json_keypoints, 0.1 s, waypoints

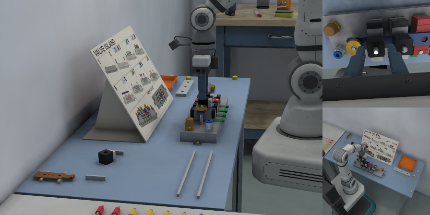R 348 79 114, 0 0 -100, 22 -98 0, 37. Camera -178 1516 566, 40 -86 -31, -91 -41 -2
{"arm": {"points": [348.6, 78.9, 233.8, 341.9, 106.5, 113.8, 354.5, 51.0, 113.8]}}

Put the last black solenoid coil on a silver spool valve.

{"arm": {"points": [360.2, 101.9, 268.7, 352.5, 133.0, 148.7, 366.6, 70.7, 148.6]}}
